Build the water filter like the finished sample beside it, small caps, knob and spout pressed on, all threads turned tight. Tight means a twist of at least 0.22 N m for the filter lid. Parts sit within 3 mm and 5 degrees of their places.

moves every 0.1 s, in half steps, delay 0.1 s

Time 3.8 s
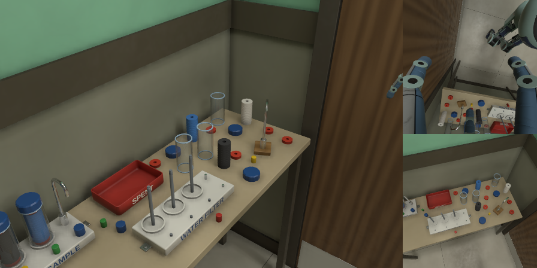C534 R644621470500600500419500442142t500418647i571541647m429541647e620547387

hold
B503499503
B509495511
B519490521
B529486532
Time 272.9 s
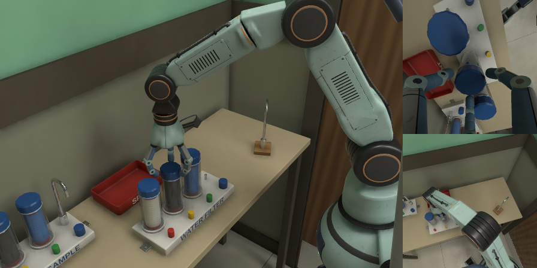C534 R474659450500600500500500400065t500460646i535520646m465520646e551558440

hold
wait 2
Rt500504500i496498500m504498500
R500500500500502500500
Rt500504500i496498500m504498500
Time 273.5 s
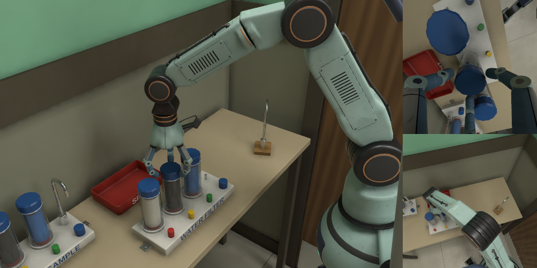C534 R474659450500600500500500400061t500461646i533520646m466519646e551558440

R500500500500502500500t500504500i496498500m504498500
R500500500500506500500t500504500i501500500m504498500
R500500500500514500500t500499500i501500500m504498500
R500500500500550500500m504498500
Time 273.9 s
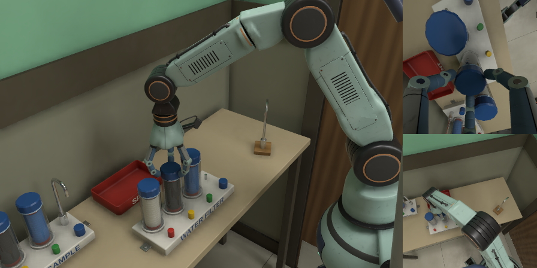C534 R474659450500600500497500400055t500465646i532519647m470517646e551558440

R500500500500588500500t500504499i495497499m504497499
R500500500500606500500t500512497i486492496m510492496
R502500500500608500500t500518495i479488493m518488492
R500500500500608500500t500518495i479488493m520487491
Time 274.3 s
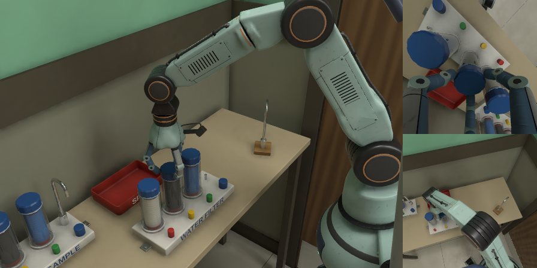C534 R474660450500600500445500416053t500464646i531518646m472517647e551558440

R500500500500610500500i481489493
R500498500500610502500m520487491
R500498500500608502500
R500498498500610500500
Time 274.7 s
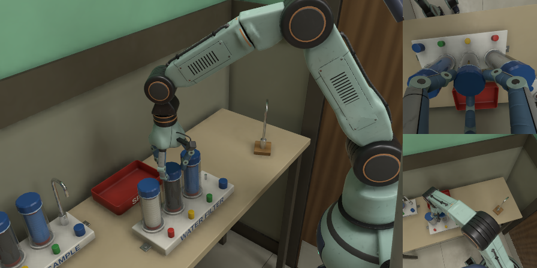C534 R474660450500600500402500482051t500465646i529517646m473517646e551558440

R499498498500610500500
R499498498500610500500
R499498498502610500500
R499498498502610500500
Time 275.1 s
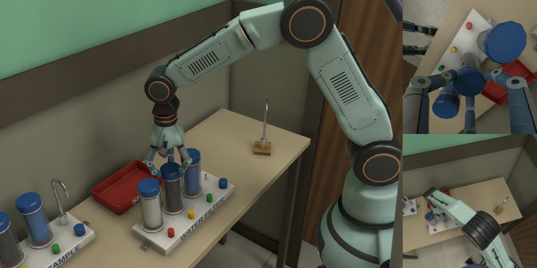C534 R475660450500600499420501560050t500466646i528517646m472517646e551558441

R499498498500610500500
R499498498500608502500
R499498498502604500500
R497498497502576500500
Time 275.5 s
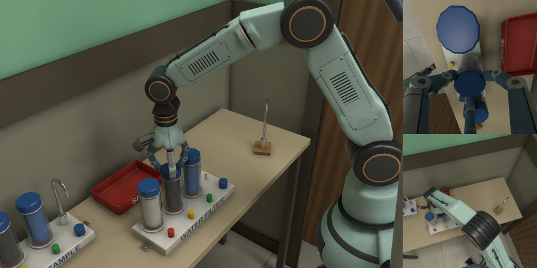C534 R475660450500600499489501599050t500466646i528518646m472517646e551558441

R497498497500546500500
R496498499500532500500i484487493m521488491
R496498499500528500500
R496498499500528500500
